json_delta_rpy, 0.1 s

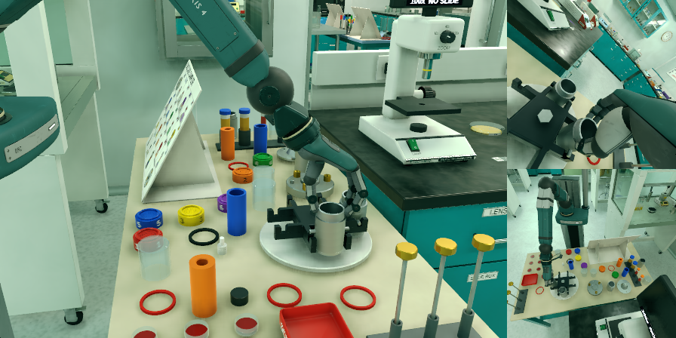R 692 -28 116, 0 -5 -100, 100 1 0, 39, tips 16 19 124, 21 72 125, 4 74 125. Base. Camera 554 -738 485, 0 92 -39, 100 0 0

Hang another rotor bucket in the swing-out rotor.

{"arm": {"position": {"x": 0.2, "y": -0.5, "z": -4.0}, "grip": 0.25}}
